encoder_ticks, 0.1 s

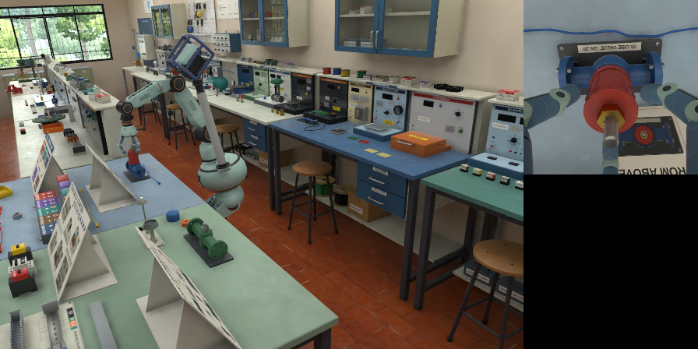R joints -32 10 91 -6 70 -45, 399 235 1019, 0 0 -100, 21 98 0, 68, tips 0 -42 146, 36 21 147, -36 21 147. Torso joints 168. Base. Camera 17 2607 1723, -14 -92 -37, -98 17 -5
1688,2158,3083,1980,2846,1539,68,0,-42,146,36,21,147,-36,21,147,168,0,0,2048

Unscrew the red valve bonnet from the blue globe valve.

1692,2170,3118,1979,2798,1540,68,0,-42,147,37,21,147,-37,21,147,168,0,0,2048
